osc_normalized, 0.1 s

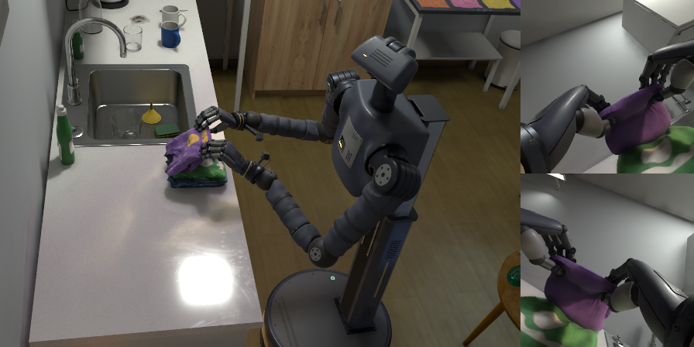R 525 -286 145, 89 34 -30, 28 11 95, 4, tips 16 38 123, 21 57 126, 5 56 126, -12 50 122, -28 52 109. L 529 -179 146, 85 -44 -30, -27 13 -95, 4, tips 17 -39 124, 22 -59 126, 4 -56 126, -13 -51 122, -27 -52 109. Base. Camera 841 1321 1434, -24 -71 -66, -97 23 11

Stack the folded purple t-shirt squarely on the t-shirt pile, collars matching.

[-0.015, 0.000, -0.020, 0.000, 0.013, -0.001, 1.00, 0.000, 0.000, 0.000, 0.000, 0.000, 0.000, 0.000, 0.000, 0.000, 0.000, 0.000, 0.000, 0.000, 0.000, 0.000, -0.015, 0.003, -0.027, 0.007, 0.019, 0.000, 1.00, 0.000, 0.000, 0.000, 0.000, 0.000, 0.000, 0.000, 0.000, 0.000, 0.000, 0.000, 0.000, 0.000, 0.000, 0.000, 0.000, 0.000, 0.000]
